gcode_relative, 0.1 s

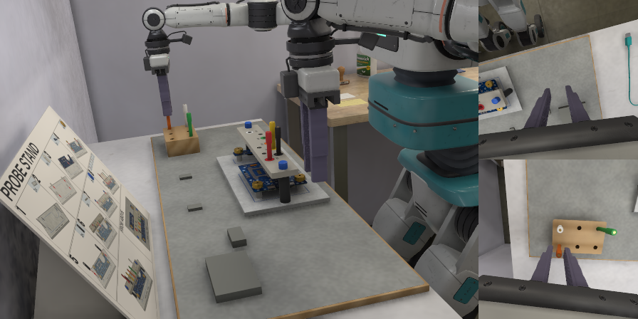R 634 -373 114, 0 0 -100, 0 100 0, 25. L 375 327 165, 0 0 -100, 0 100 0, 34. Base. Camera 550 1031 461, -7 -93 -35, -99 11 -9

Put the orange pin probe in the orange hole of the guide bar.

G4 P0
